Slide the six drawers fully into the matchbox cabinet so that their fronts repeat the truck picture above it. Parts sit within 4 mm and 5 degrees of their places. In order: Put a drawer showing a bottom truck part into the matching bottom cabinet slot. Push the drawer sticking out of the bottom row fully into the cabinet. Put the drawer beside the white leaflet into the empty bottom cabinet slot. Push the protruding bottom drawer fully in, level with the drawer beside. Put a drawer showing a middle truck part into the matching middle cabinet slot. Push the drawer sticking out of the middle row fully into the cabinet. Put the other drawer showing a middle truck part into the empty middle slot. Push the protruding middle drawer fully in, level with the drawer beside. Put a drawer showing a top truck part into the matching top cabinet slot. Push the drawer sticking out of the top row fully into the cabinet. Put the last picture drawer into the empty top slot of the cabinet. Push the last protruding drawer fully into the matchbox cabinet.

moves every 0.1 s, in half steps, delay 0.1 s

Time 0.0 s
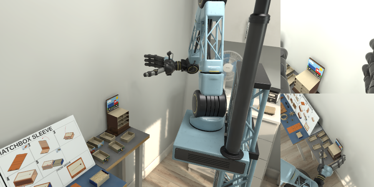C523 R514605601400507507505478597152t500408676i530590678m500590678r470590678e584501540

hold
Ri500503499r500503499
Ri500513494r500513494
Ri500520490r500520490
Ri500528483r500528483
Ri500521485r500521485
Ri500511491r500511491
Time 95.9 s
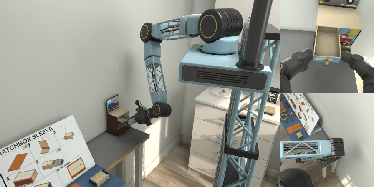C523 R489683572436556553559492580050t500462676i530600674m500536678r470607671e520555605

R500498503
R489498509
R478500517
R469500525
R467500526
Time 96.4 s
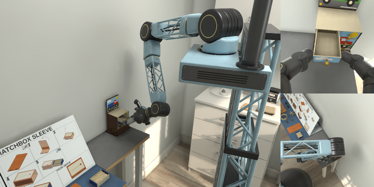C523 R486683574436556553559492580050t500462676i530600674m500536678r470607671e520552605

R470498524
R476498519t500504499m500495499r500503498
R487498510t500501500m500498500r500501499
Rt500499500m500501500r500501500
hold
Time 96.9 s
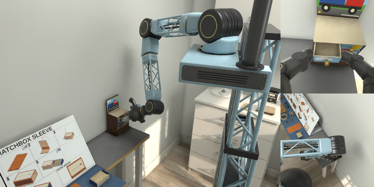C523 R480683579436556553559492580051t500462676i530600674m500536678r470606672e519549605

R500500500t500499500m500501500r500502499
Rt500499500m500501500r500501500
Rt500497500m500503500
Rt500495500m500504500
Rt500496500i500502499r500501499
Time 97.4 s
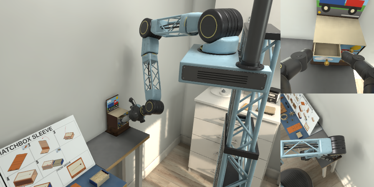C523 R480683579436556553559492580057t500458676i530600674m500539678r470606672e519549605

Ri500513492r500509494
R503500498i500516490m500502500r500512492
R514500489i500516489r500510493
R522500480i500512491m500501500r500511491
R516502472500504497500i500509493r500508493
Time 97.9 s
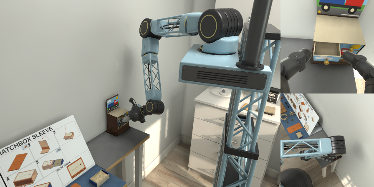C523 R483683577436556553559492580062t500456676i530618662m500542678r470617663e519550605

R502504468499508496500i500506495
R485504474499510496500r500505496e480514485
R472504484499510496500r500503497
R467502500499508496500i500501499r500505496
R470500514r500505496
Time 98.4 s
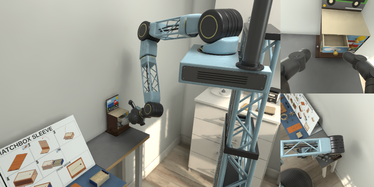C523 R480684571442558557564490576062t500456676i530624657m500542678r470619662e515553602

R474498518r500505496
R477498516r500504496
R483500514
R487500510r500502498
R491500507r500504496
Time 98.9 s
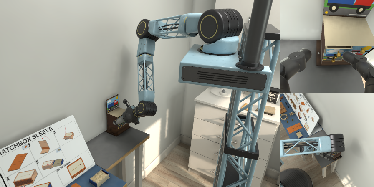C523 R473684575443559558565490575062t500456676i530624657m500542678r470622660e515550603

R494500505
R497500502
hold
hold
R512498493
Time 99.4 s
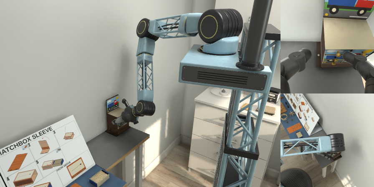C523 R472684576443559557565490575062t500456676i530624657m500542678r470622659e515550603

R533496484500498503500t500498500m500503500
R562492482501494507500t500495500m500506500
R581484490500492513500t500491500m500509500
R587478500500490516500t500489500m500510500
R585476507499490518500t500490500m500509500
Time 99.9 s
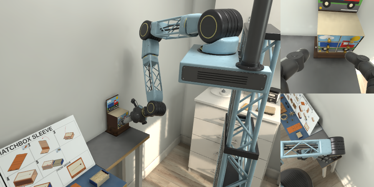C523 R491680574435554553561496579081t500447676i530624657m500552678r470622659e521552606

R565480508500492516500
R542488505500494510500
R521494501
hold
R501500502
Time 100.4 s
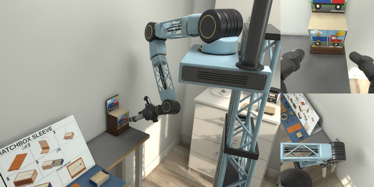C523 R498677574430550550558500581089t500443676i530624657m500555678r470622659e527554609

hold
hold
hold
hold
hold
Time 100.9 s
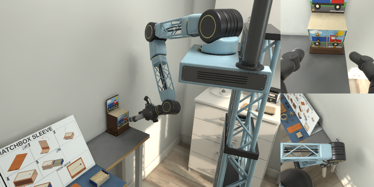C523 R498677575430550551558500581089t500443676i530624657m500555678r470622659e527554609

hold
hold
hold
hold
hold
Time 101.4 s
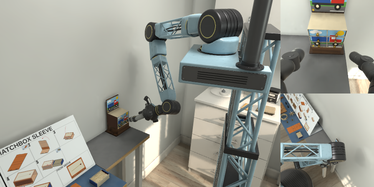C523 R498677575430550551558500581089t500443676i530624657m500555678r470622659e527554609

done
